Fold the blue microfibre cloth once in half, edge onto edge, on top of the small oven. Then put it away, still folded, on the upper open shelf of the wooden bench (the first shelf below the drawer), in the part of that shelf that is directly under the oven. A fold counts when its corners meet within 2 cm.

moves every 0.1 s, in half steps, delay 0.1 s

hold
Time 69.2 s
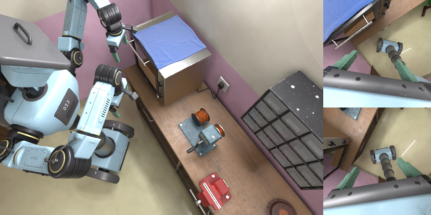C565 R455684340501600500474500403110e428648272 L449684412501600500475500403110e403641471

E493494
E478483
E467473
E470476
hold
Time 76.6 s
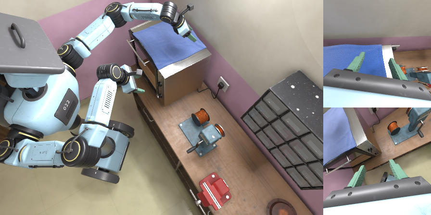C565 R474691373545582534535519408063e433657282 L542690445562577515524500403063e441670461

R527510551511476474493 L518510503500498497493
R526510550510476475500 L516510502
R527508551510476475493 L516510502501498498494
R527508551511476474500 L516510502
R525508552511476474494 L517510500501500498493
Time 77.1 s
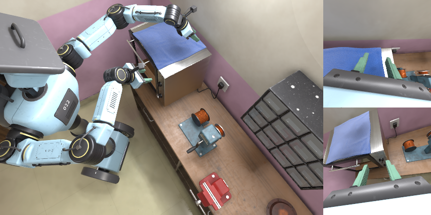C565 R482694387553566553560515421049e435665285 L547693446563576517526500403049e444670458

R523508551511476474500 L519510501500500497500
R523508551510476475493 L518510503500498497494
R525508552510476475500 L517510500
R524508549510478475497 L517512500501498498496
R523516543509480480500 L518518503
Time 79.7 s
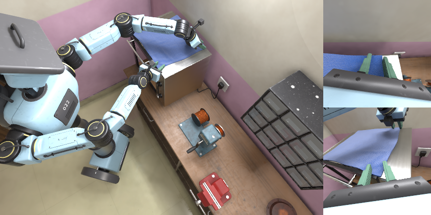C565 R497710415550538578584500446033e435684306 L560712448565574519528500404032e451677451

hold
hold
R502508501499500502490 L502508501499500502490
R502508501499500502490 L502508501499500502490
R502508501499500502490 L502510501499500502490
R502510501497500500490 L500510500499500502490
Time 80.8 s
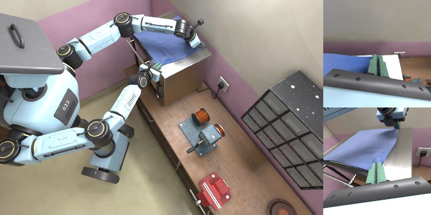C565 R497710415550538578584500446004e434684306 L559712448565574518528499404005e451677451

hold
hold
R503508500 L503510502500500503490
hold
R503510500 L502510501
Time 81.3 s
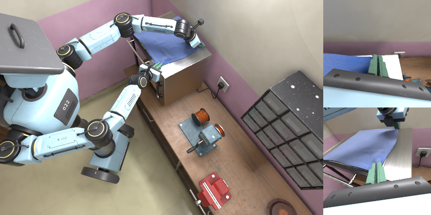C565 R497710415550538578584500447004e434684306 L559712448564574518528500404004e451677451

L502510501500500500500
hold
hold
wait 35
R505504493496502502500 L505504496
R509496487495506504500 L509494491500502500500
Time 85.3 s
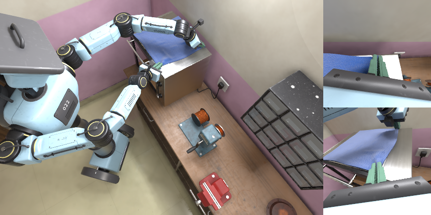C565 R497710415550539578584500446004e435683306 L559712448565574519528500404004e451677451

R515480479494508505500 L515478482501504498500
R517466473494510505500 L520462475501504496500
R516458467494512505500 L520452472502504494500
R518456468494512505500 L519450469502504494500
R519452469494512505500 L521448471502504494500
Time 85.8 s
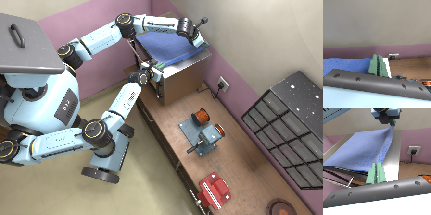C565 R501702407555545570579500438004e435675303 L564703441568572517524500403004e454673445

R519448469494512505500 L521446471502504494500
R518440468495512504500 L518438471502504494500
R518436468495510504500 L515434472502504494500
R518436468495508504500 L515434472502504494500
R518436471495508504500 L515436472502504494500
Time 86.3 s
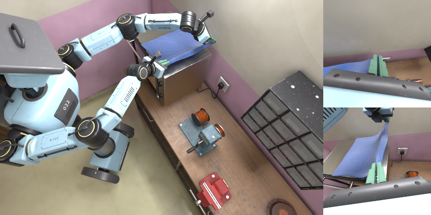C565 R506685399560551562572500431004e434665301 L569686433572568515521500402004e458667437

R518436471496510502500 L515438472502504494500
R516442474498508503500 L516442474501504496500
R512456479498506503500 L511454481
R506472487499504502500 L508472486501502498500
R503488495 L503488495
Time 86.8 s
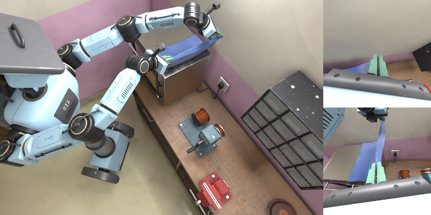C565 R510672393562554557568500426004e432658303 L572673427574566513518500402004e461660425

L503496500501500498500
L502500501
hold
hold
hold
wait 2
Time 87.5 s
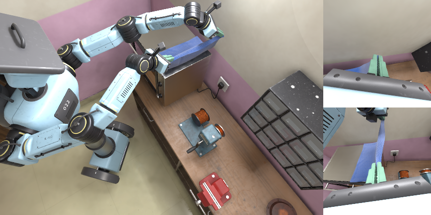C565 R510672393562554557567500426004e432658303 L572672427575565514518500402004e461660425

R496506502 L499510502
R491516509501498498500 L496524502499500502500
R486528517502496497500 L491538509498498503500e494512530
R480538525503494495500 L487548515498496503500e491514540
R473536538506488495500 L480544528498494506500
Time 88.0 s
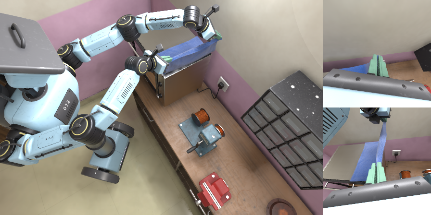C565 R507677396562551559569500428004e433660301 L571680429573566515520500402004e459663432

R468532548509482494500 L476538541498494506500
R467530553510480493500 L474532550498492506500
R469530554511480491500 L473532552498492506500
R469534551511480491500 L474534548498492506500
R472538546511480491500 L476536544498492506500
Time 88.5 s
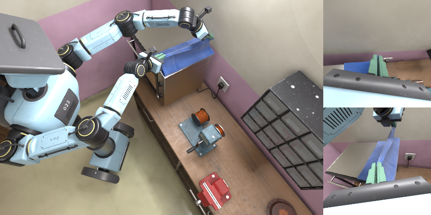C565 R499686410553541574581500442004e434669303 L563689442568571519527500404004e454668443

R474540543514482490500 L480538542498492506500
R478542538516484492500 L482540539499492504500
R481544531512486494500 L484542530499494504500
R485544521508490496500 L488542524498496503500
R492544511 L492540514499496502500
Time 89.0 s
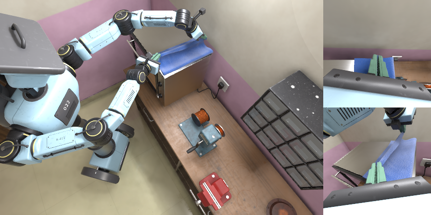C565 R493698420545528585588500453004e435681306 L559700451564574522533500406004e451672450

R497542505501498498500 L496536509
R496530502501498498500 L498528503
R497520500 L499518502
R498510499 L499510502
hold
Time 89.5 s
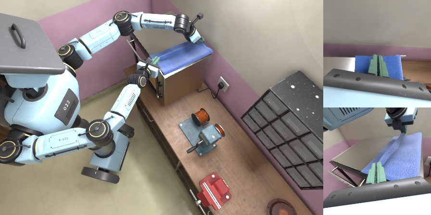C565 R493705421544527586589500454004e434686307 L558707452563574523534500406004e450675452

hold
hold
R500500500500500500540 L500498500499498502540
hold
L503500500500500500500
hold
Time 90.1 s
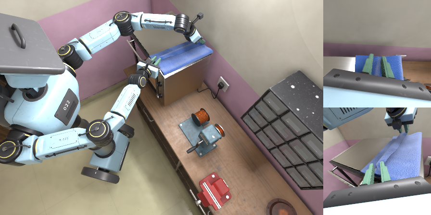C565 R493705421544527586589500454032e434686307 L558706452563574523535500406037e450675451

hold
hold
R498496499 L498494499
R497486498 L497486500500504500500
R493470495e502476487 L496470499500506500500
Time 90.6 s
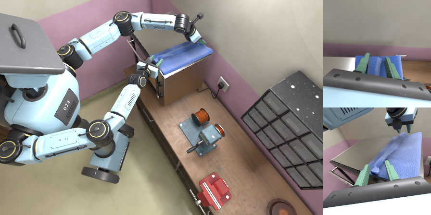C565 R492704420544527586589500454044e434686306 L558705452563574522533500406044e450674452

R489456492e504464483 L493456500500510500500e493478507
R486452478500502503500e506470470 L494450498500514500500e494480505
R486454461498506506500e508480454 L497458498500516500500e492484504
R492468435494510508500e509490438 L498474496500520500500
R495478413491516509500e507486421 L501488496500522497500
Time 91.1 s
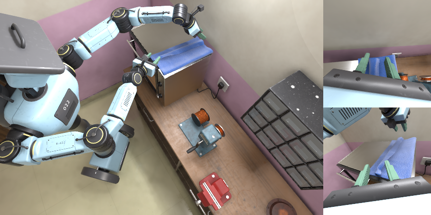C565 R489692411547530583587502450044e436679295 L556694452566574513520500402044e448670453

R496488399489520512500e503486416 L499500494500522497500
R495490393491520513500e498484416 L500502493500522497500
R496492392491520513500e493482417 L502500494500524497500
R497494390488520514500e488484420 L500504493500524497500
R497492390488520514500e484484425 L499504494500524497500
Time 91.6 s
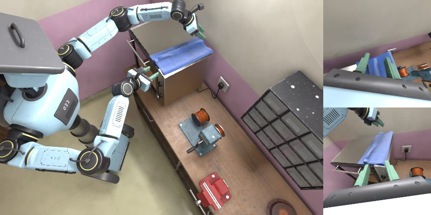C565 R488689382558543569575506434044e435675272 L557695450569572498498499400044e446672456

R496490392488522514500e479472426 L501502496500524497500
R494492391488522514500e475470428 L500502493500524497500
R494492391490520515500 L500504493500524497500
R495492389490520515500 L499504494500522497500
R495492389488522514500 L499502494498522496500
